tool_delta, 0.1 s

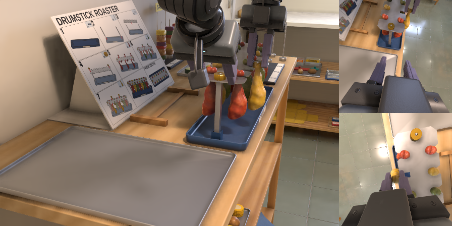R 200 222 894, -12 94 -32, -93 0 37, 20. L 81 188 678, 26 71 66, 93 0 -37, 45. Base. Camera 397, 0 36 93, 100 0 0

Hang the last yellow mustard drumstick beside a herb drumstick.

R500503500500500500495 L500500500500500500500 B500500500
